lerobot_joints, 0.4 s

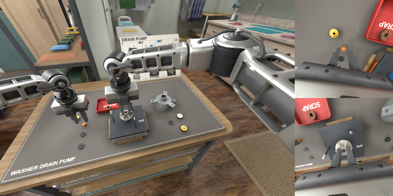R joints 96 9 -102 83 -83 80 -111, 448 17 111, 0 0 -100, 7 -100 0, 17. L joints 84 44 -97 91 -94 80 -128, 483 221 54, 0 0 -100, 7 -100 0, 28. Torso joints 366. Base. Camera 122 -15 466, 73 -13 -67, -18 -98 0
{"right_j1.pos": 96.0, "right_j2.pos": 8.8, "right_j3.pos": -101.7, "right_j4.pos": 83.0, "right_j5.pos": -82.7, "right_j6.pos": 80.1, "right_j7.pos": -111.3, "right_grip.pos": 15, "left_j1.pos": 84.5, "left_j2.pos": 44.3, "left_j3.pos": -96.6, "left_j4.pos": 90.9, "left_j5.pos": -94.2, "left_j6.pos": 79.6, "left_j7.pos": -128.5, "left_grip.pos": 25, "t1.pos": 366.1, "forward.pos": 0.0, "left.pos": 0.0, "turn_left.pos": 0.0}

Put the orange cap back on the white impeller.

{"right_j1.pos": 95.4, "right_j2.pos": 8.8, "right_j3.pos": -102.1, "right_j4.pos": 82.9, "right_j5.pos": -83.2, "right_j6.pos": 79.5, "right_j7.pos": -111.3, "right_grip.pos": 11, "left_j1.pos": 83.7, "left_j2.pos": 44.0, "left_j3.pos": -96.9, "left_j4.pos": 90.5, "left_j5.pos": -94.8, "left_j6.pos": 78.8, "left_j7.pos": -128.6, "left_grip.pos": 25, "t1.pos": 366.1, "forward.pos": -0.2, "left.pos": 0.0, "turn_left.pos": 0.0}
